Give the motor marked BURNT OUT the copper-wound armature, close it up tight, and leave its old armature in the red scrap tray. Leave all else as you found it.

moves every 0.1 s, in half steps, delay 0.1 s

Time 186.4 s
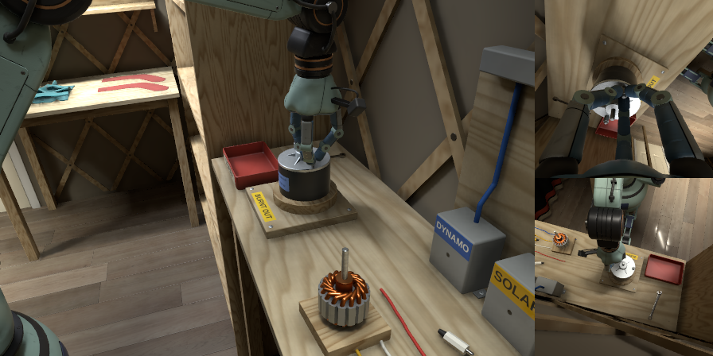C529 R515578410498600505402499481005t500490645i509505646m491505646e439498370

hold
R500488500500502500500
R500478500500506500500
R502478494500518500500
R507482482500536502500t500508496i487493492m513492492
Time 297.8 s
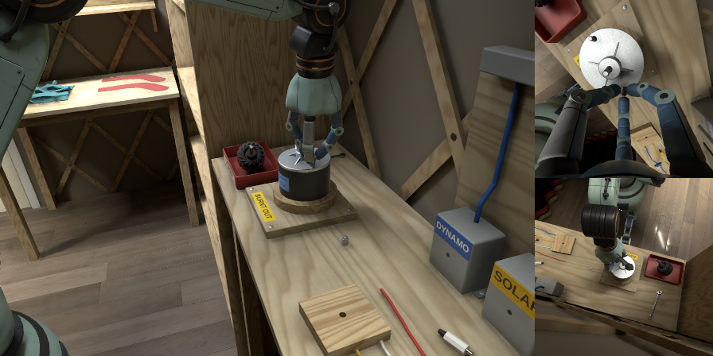C529 R515577410497599510584508447013t500486646i513507646m488507646e439498368

R500500500503386488500t500499500
R500500500503386488500
R500500500505386488500
R500500500505384488500
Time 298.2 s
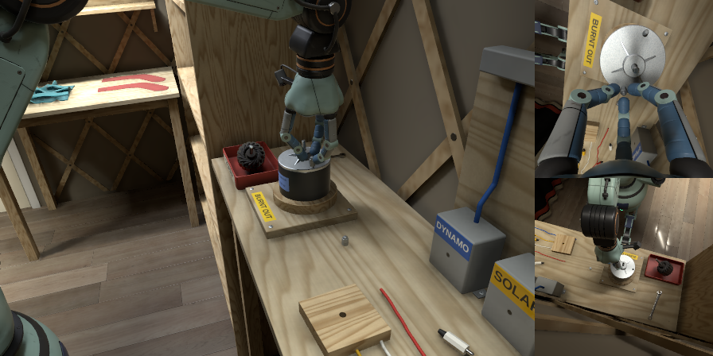C529 R515577410497599510595500530014t500484647i513507647m487507647e439498368

R500500500503384486500
R500500500503386486500
R500500500503386488500
R500500500503386488500
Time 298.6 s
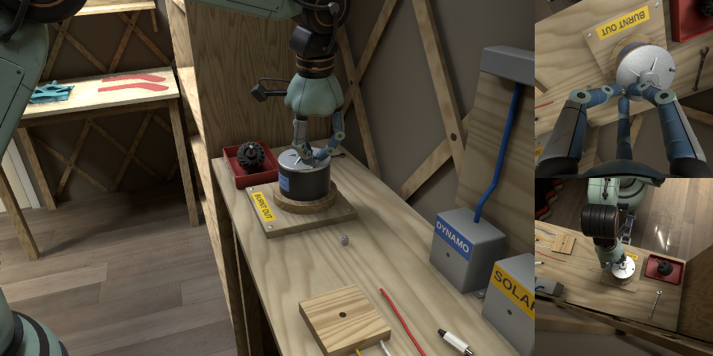C529 R515577410497599510539492592014t500484647i513507647m487507647e439498368

R500500500503384488500
R500500500505384488500
R500500500505386488500
R500500500503384486500
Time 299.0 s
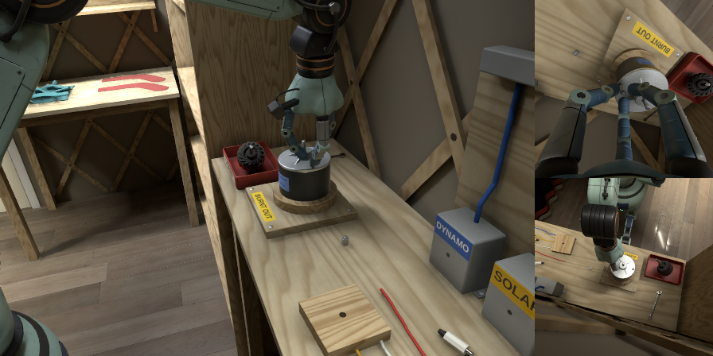C529 R515577410497599510454489588014t500484647i513507647m487507647e439498368

R500500500503384486500
R500500500503384486500
R500504500503386488500
R500510500503394488500
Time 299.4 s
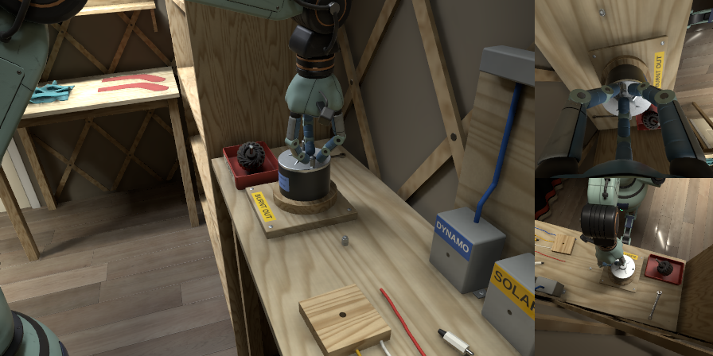C529 R515577410497599510402495522014t500484647i513507647m487507647e439498369

R500512500503432492500
R500510500
R500506500500496500500
hold
